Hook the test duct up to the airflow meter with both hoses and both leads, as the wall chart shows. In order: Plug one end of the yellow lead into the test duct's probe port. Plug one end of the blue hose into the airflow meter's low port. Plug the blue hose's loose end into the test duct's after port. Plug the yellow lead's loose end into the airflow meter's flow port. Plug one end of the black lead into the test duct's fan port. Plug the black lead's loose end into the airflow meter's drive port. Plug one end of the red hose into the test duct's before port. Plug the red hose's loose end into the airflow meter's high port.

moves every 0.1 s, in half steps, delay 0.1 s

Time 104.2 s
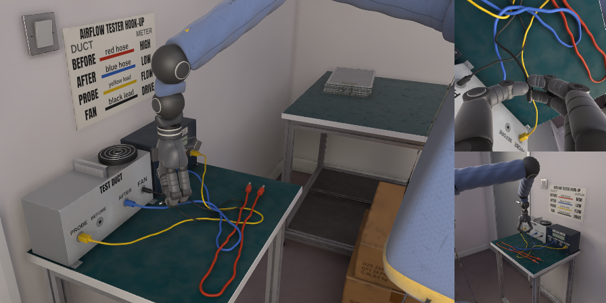C525 R465642491499600496545497411001t500485659i515504660m485513661e549502541

R501498598503556499500e540522537
R502500597503556499500e537524534
R500500596501556498500e534524530
R497506597501556498500e528528525
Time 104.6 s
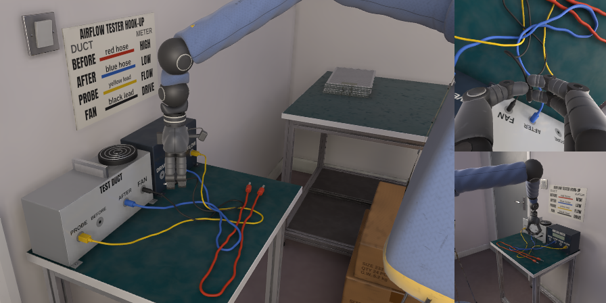C525 R466642513499600496503497400001t500485659i515504660m485513661e558506550

R495518593503554499500
R492538576503550499500
R489550555500544500500
R490544531502528501500
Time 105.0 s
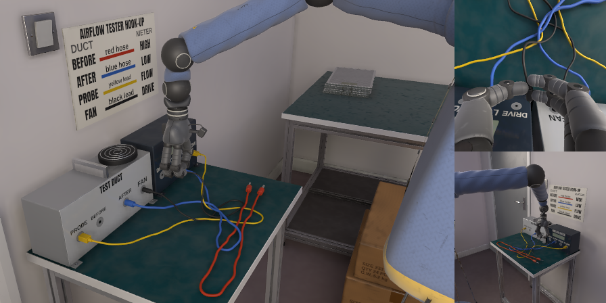C525 R464647534499600497463496407001t500485659i515504660m485513661e563514554

R492528512502512501500
R496512498502504501500
hold
hold
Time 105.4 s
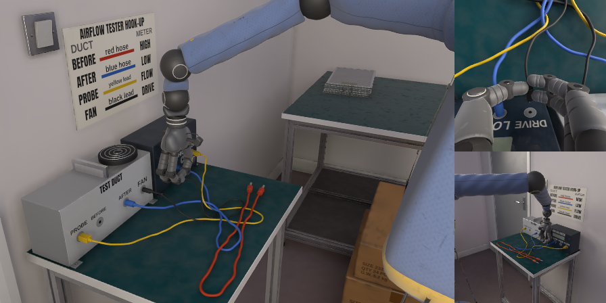C525 R463655538499600497450496413001t500485659i515504660m485513661e562521554

hold
R494498499500502500500
R488496503502504501500
R482496505502506501500
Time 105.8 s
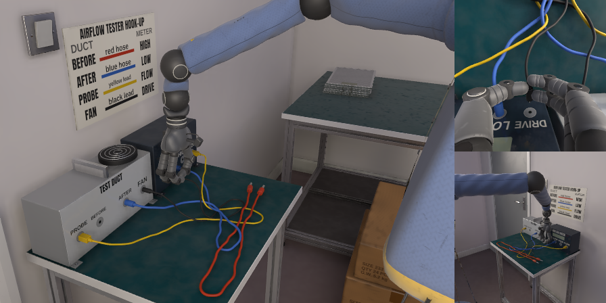C525 R462655539498600497450496414001t500485659i515504660m485513661e562521554

R479496506501504503500
R480496504501498503500
R484496506501494503500e487500491
R486498506501490503500
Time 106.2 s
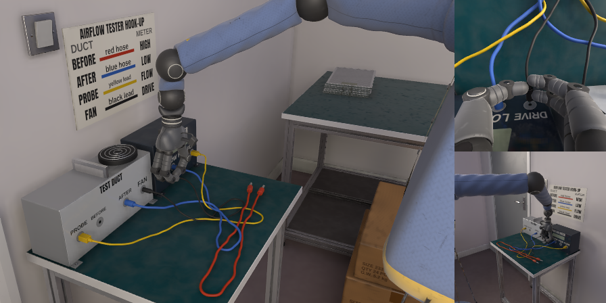C525 R458654540497600497448496415001t500485659i515504660m485513661e559522552

R482496509503488504500
R480500508
R480500508
Rt500514492i500489493m500486493
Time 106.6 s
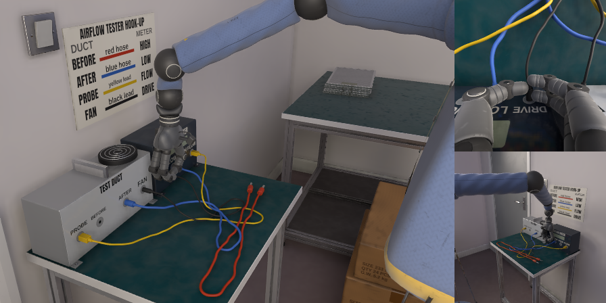C525 R456654542496600498453496412001t500485659i515504660m485513661e558521551

hold
hold
R492496503t500512493i500492494m500489494
R498496499t500503496i500503497m500498497
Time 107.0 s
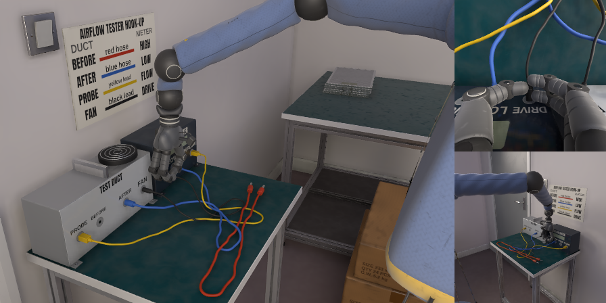C525 R456655542495600498454496411001t500485659i515504661m485513661e558521551

R501498498t500492501i500517501m500508499
R499496497t500489500i500515500m500511499
R500494496t500488501i500518500m500513500
R503490495t500493501i500509500m500511501
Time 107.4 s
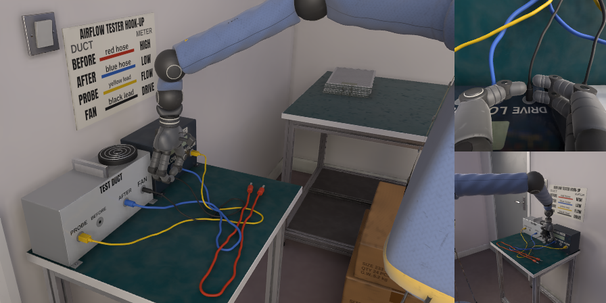C525 R455655542495600498454496411015t500480658i515516661m485518659e558521552

R506480496t500498500i500505500m500508501
R513472495m500505501
R532468489498510499500m500499500
R554470482500520500500m500497500e540486526
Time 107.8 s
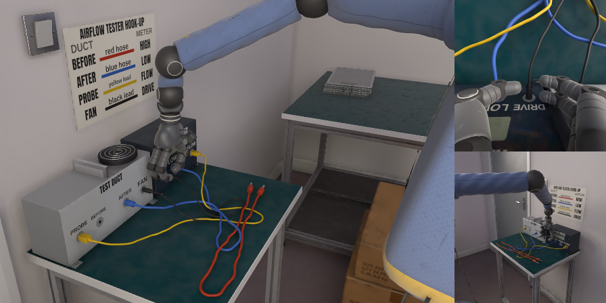C525 R457652541495600498454496411031t500473659i515525660m485529660e560519553

R566478483500528500500m500496500e548492530
R569488487501534498500
R568494493501536498500
R569496496500536500500
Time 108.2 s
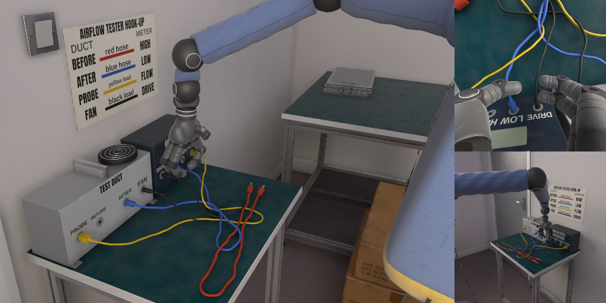C525 R468647539495600499440496420029t500473659i515525660m485526660e572516560

R570496499500536500500
R570498499501536498500
R569498500501536498500e549504522
R568498502500534500500
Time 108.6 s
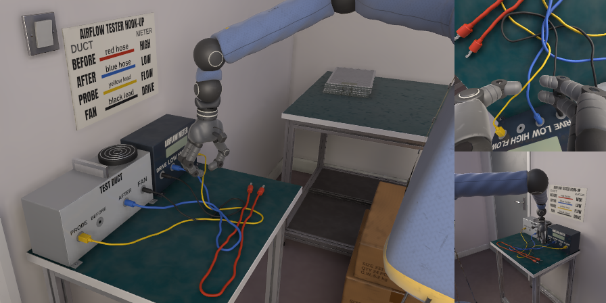C525 R485647539495600502418497443029t500473659i515525660m485525660e585518567

R568496502500534500500
R569496505501536498500
R567498504501536498500
R568498502501536498500
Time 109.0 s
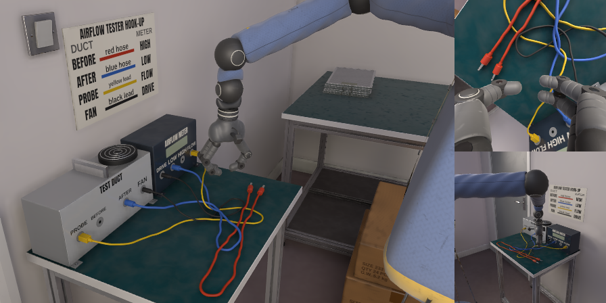C525 R500647540495600503406496467029t500473659i515525660m485525660e598519572

R570498503501534498500
R570498503501534498500e559504516
R568498502500536500500e556502514
R568498502501536498500
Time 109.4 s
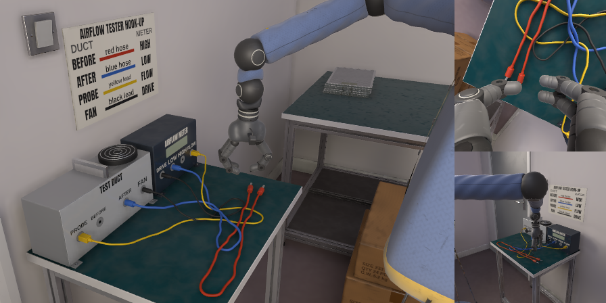C525 R516647541496600505400497493029t500473659i515525660m485525660e610520575

R565500503501532498500
R559510502499528497500
R541508502500520500500
R528510498500510500500
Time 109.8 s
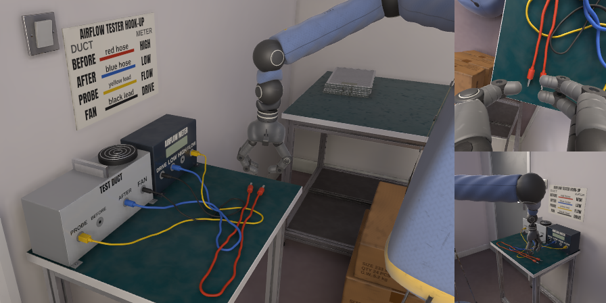C525 R530648542498600505402497518029t500473659i515525660m485525660e622521578

R515506496501504498500
hold
R499498497
hold
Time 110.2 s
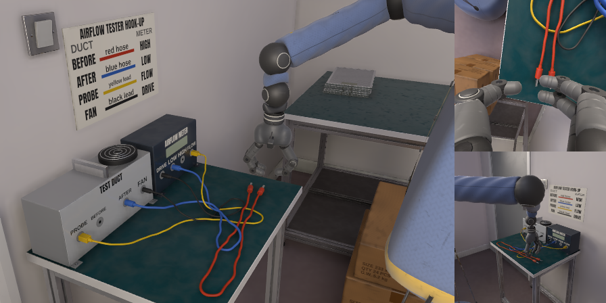C525 R534650542499600506403497523029t500473659i515525660m485525660e625523578

R501500498t500496500i500505500m500504500
R502508492500498500500t500489503i500513505m500513505
R501520485t500486510i500521517m500521517
R500532478500496500500t500483517i500516516
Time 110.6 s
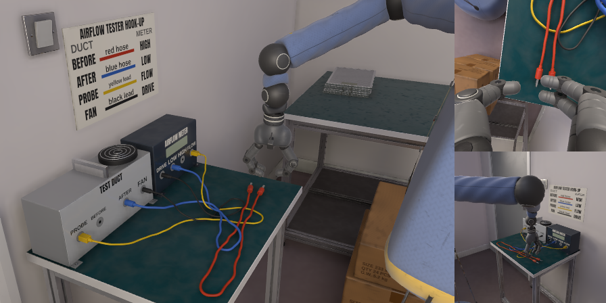C525 R534651542499600506403498523033t500472659i515527660m485527660e625523578

R500538478500496500500t500488514i500509511m500509511e486524497
R501536485i500502504m500502504e491516500
R501528494t500496503
R503520499t500499500
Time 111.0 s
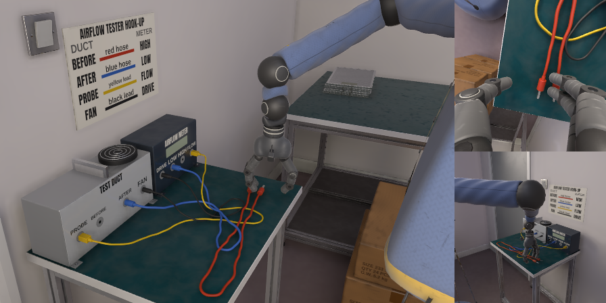C525 R534659538499600505402498520071t500453677i515546678m485546678e621527578

R504514500
R509506495500510500500
R515502487500522500500
R518500482502524501500
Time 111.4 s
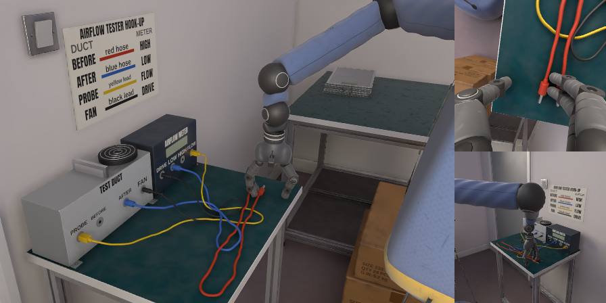C525 R535663539499600505403498523072t500452677i515547678m485547678e622530578

R519498480502522501500
R520498483500522500500
R517498484500520500500
R504496491500512500500
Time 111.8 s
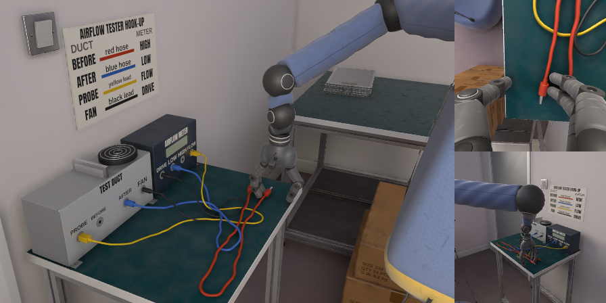C525 R538663535499600506408497538072t500452677i515547678m485547678e624531578

R494494499
R493494501
hold
hold
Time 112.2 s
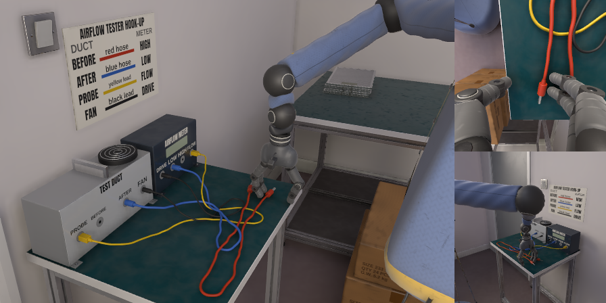C525 R539663535500600506411497545072t500452677i515547678m485547678e623532578

hold
R501496498500502500500
R498496499t500504494i500496493m500496493
R493498501500498500500t500509489i500488482m500488482
R488498503500496500500t500512484i500489483m500489483
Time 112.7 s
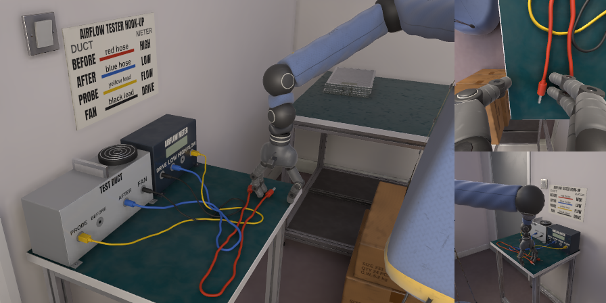C525 R539663535500600506411497546070t500453676i515545677m485545677e624532578

R487502505500496500500t500511487i500490489m500490489e490500497
R488508503t500507492i500490496m500490496e487502498
R488514501502496501500t500504497
R490516502t500503499
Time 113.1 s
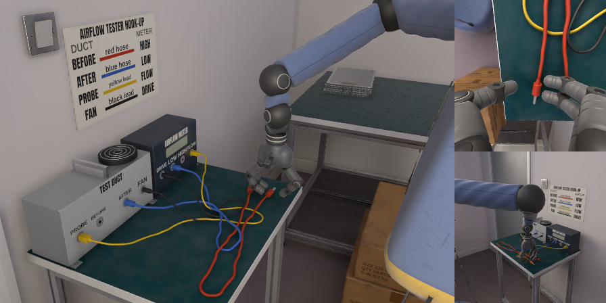C525 R536664536500600505410498543041t500467659i515531661m485531661e621531578

R489510504500496500500t500504500m500497500
R490510502t500495503m500499500
R494504499500496500500t500503499i500495499m500495499
R496500498t500502500i500499500m500499500
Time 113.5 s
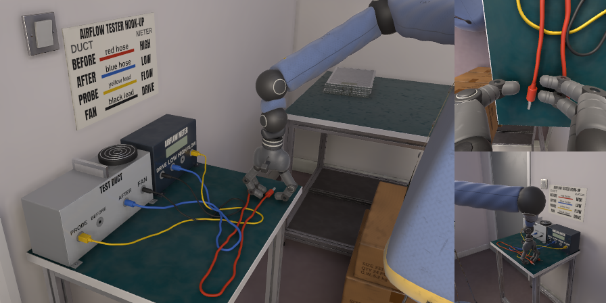C525 R533667537500600505409498541033t500470659i515526660m485525660e619533577

R499502497t500508497i500497499m500497499
R499506497t500503500i500502500m500502500
hold
Rt500500501i500502501
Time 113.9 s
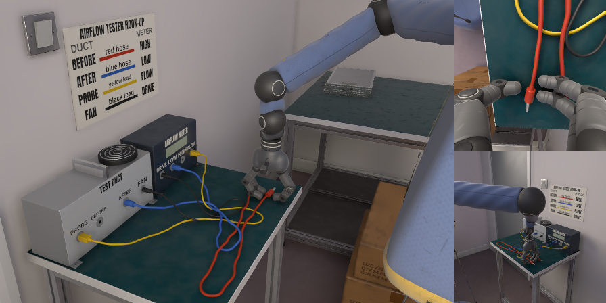C525 R533669537500600505408498540026t500474658i515523659m485523659e618534577

Ri500502502m500501501
hold
hold
R501504498i500502502
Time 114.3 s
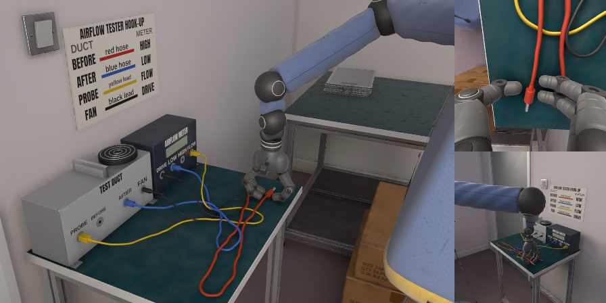C525 R533668537500600505408497540028t500474658i515524659m485525660e618534577

R502506496
Rt500500501i500503502
hold
hold
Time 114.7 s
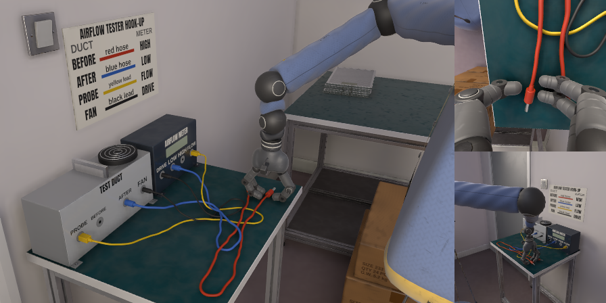C525 R533669537499600505408497540028t500474658i515524659m485525660e619534577

R501506498t500499502
Rt500503501i500499502m500496500
R500502500t500504501i500496501m500495500
R500496500m500495500
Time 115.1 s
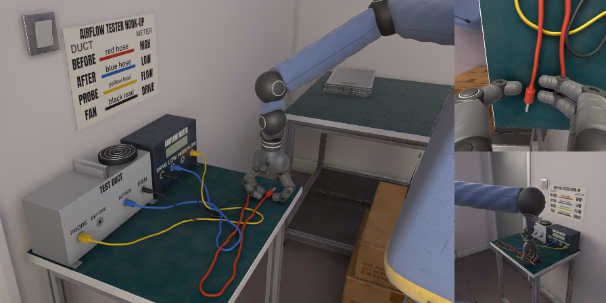C525 R533669537499600505408497540027t500474658i515524659m485524660e619534577

R500496500t500504500i500495500m500495500
Rt500503500i500495500m500495500
Rt500503500i500495500m500495500
Rt500503500i500495500m500495500
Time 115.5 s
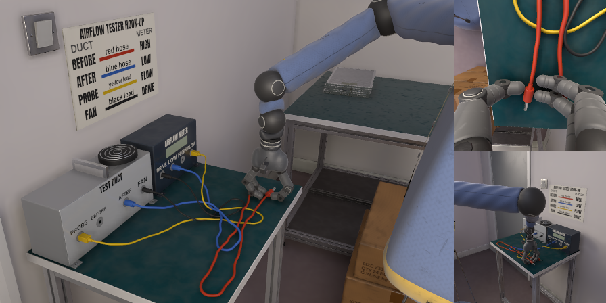C525 R532668538500600505408498540018t500479659i515520660m485519660e619534577

Rt500504500i500495500m500495500
Rt500499499i500495500m500500499
Ri500495500m500501499
Ri500494499
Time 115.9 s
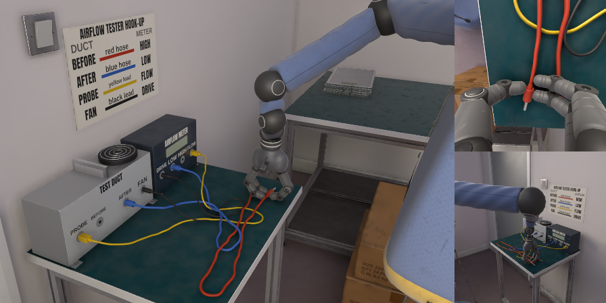C525 R533668538500600506408498540011t500481660i515515661m485515661e618534577

Ri500494500
Ri500495500
Ri500495500
Ri500494499
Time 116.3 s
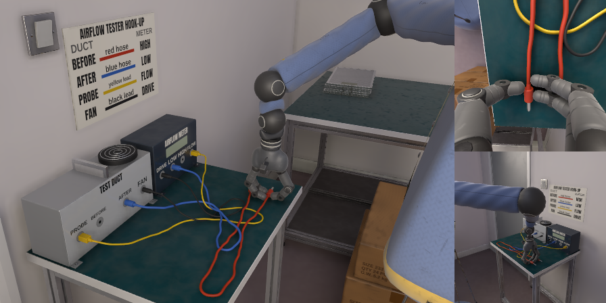C525 R533668538500600505408498540011t500479659i515509661m485516660e618534577

Rt500503499i500498498m500498499
Rt500509496i500495496m500494497
Rt500514494i500492495m500490496
Rt500509496i500494497m500493497
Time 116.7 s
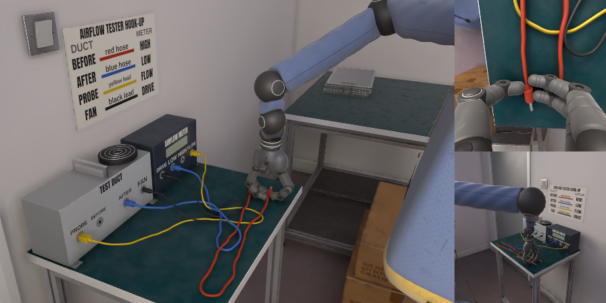C525 R533668538500600505408498540009t500479658i515506660m485516660e618534577

Rt500506498i500496498m500495498
hold
Rm500495498
R500486496i500495498
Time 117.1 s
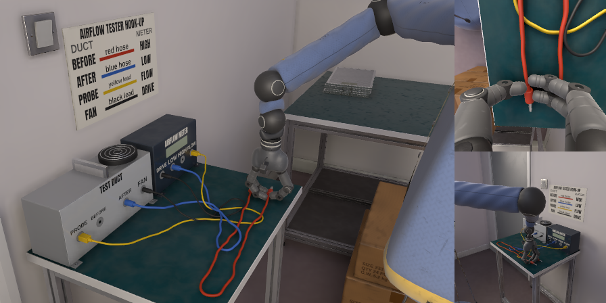C525 R533668538500600506408498540005t500483658i515505659m485515659e618534577

R496472494500498500500
R493446492500490500500
R487422489500482500500t500507497m500494498e499456502
R477410480500474500500i500494497
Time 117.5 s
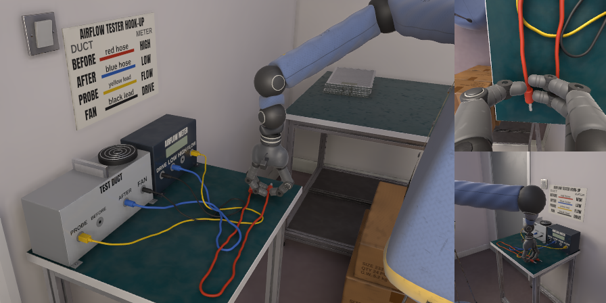C525 R532662537500600506407498537005t500482658i515505660m485515659e619531577

R460412467500470500500t500509495i500493496m500492497
R442432454501470498500t500510495i500492496m500491497e438458485
R429454441501470498500t500512494i500491495m500490496
R421476434501470498500t500512493m500490495
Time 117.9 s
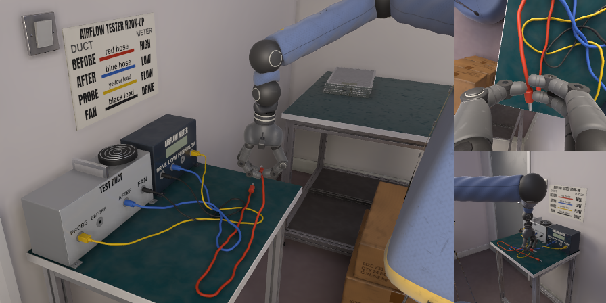C525 R524645530498600506401497516004t500483658i515505660m485514660e611520576

R419490434500470500500t500513493i500490495m500489495
R420498432500470500500e408500469
R420496432502470501500e408496464
R420496432502470501500t500513493i500490494e412500461
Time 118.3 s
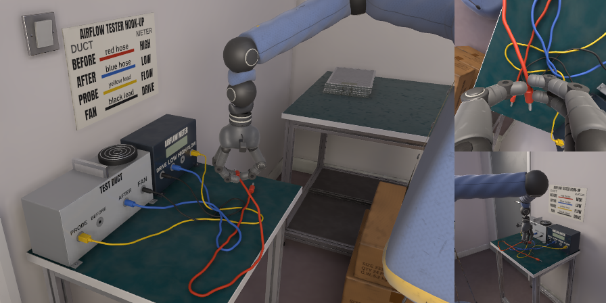C525 R506642516498600505400498493003t500483659i515504660m485514660e590518569

R420498432500472500500m500488494e417504460
R417498433499472502500t500514492i500489493e419504456
R418498431501470503500m500487494e419502451
R420496432501470503500t500515492e421504448
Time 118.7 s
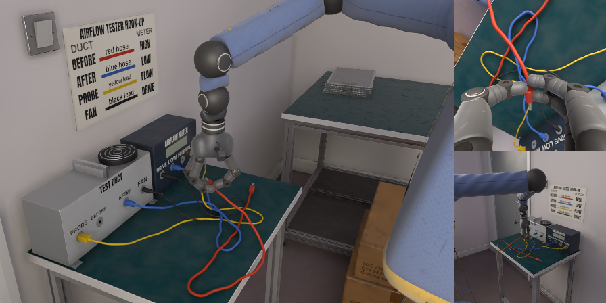C525 R488642502496600505404498471003t500484659i515504660m485514660e570518559

R420498432500470500500e425504448
R420498432500470500500e427504444
R420498432501470503500e429502441
R419498434501470503500e431504437
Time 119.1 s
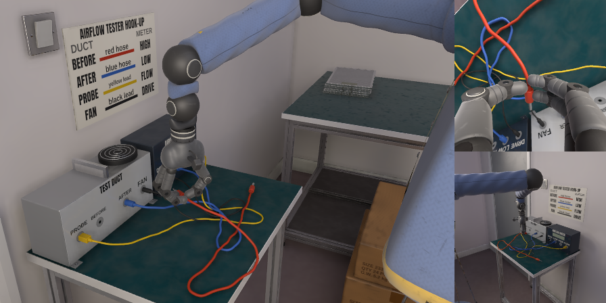C525 R472642489496600505412498452003t500484659i515504660m485514661e552518546

R418500435499470502500e432504433
R416512439499470502500
R416524448501470503500
R427542467501472503500
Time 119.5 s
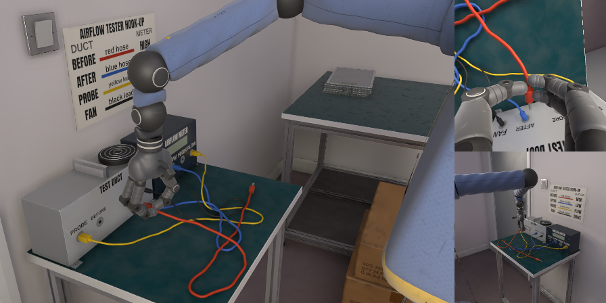C525 R451643474494600503427498431003t500484659i515504660m485514661e537518532

R438554485501476503500
R459546498501484503500e475528470
R479532503
R492512503
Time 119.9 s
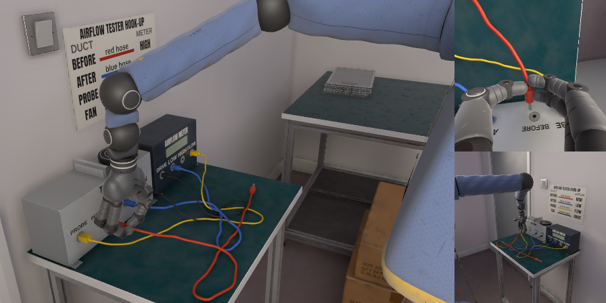C525 R439653469494600502440498420003t500484659i515504661m485514661e528524521

R500506500499500502500
hold
hold
R495496502503498504500
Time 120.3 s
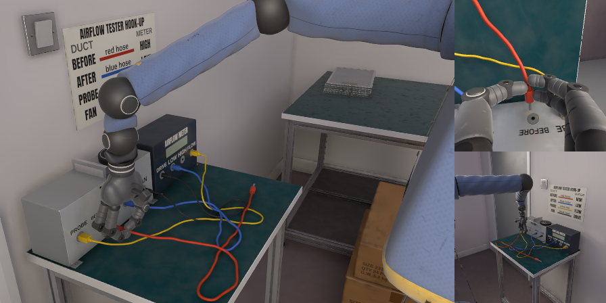C525 R436656470493600502441497419003t500484659i515504661m485514661e527526520

R489496504504494506500
R484496506504492506500
R483496507504492506500
R484496506502494505500
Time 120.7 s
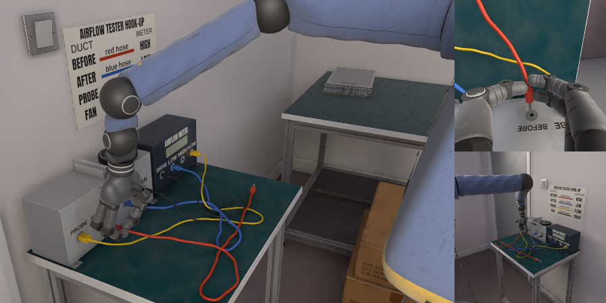C525 R435656471490599503444497417003t500484659i515504661m485514661e528525520

R485496504
R488498503
R490498502
hold
